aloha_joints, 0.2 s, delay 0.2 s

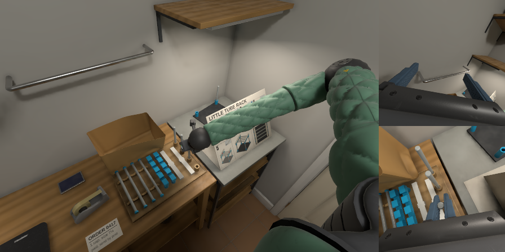R joints 82 55 -119 126 25 -62 94, 641 -228 125, 54 2 -84, 4 -100 0, 11. L joints 58 92 -43 143 35 -32 -110, 620 333 679, 91 -40 -7, -39 -92 6, 110. Torso joints 848. Base. Head -22 45. Camera 136 -28 810, 65 -26 -71, -37 -93 0
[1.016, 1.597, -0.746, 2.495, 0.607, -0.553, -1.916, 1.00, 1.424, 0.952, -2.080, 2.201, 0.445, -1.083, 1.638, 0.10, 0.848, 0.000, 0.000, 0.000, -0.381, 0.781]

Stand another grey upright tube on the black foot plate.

[1.016, 1.598, -0.746, 2.496, 0.606, -0.553, -1.915, 1.00, 1.455, 0.969, -2.060, 2.233, 0.492, -1.111, 1.616, 0.00, 0.848, 0.000, 0.000, 0.000, -0.379, 0.780]
